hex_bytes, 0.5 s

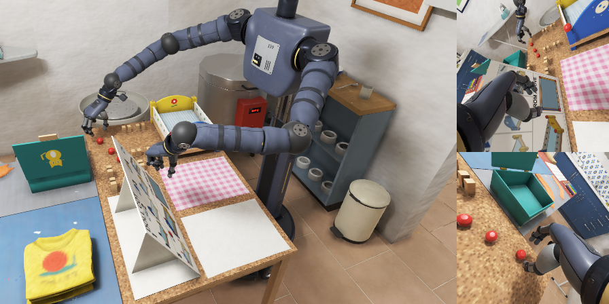R -482 791 1174, 0 100 1, -67 1 -74, 49, tips 15 15 125, 24 78 125, 6 79 126, -10 40 66, -22 39 59. L -133 665 795, 0 100 0, 74 0 -67, 36, tips 15 -21 124, 23 -72 126, 6 -72 125, -10 -40 66, -22 -39 60. Base. Camera 859, 6 58 81, 99 -11 0

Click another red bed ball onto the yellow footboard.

8197F793D7F281A800BF67FF88C80080075D80180074C8018008008008008008008008008008008008009FF800800800800800800800800800800800800800800800800800800
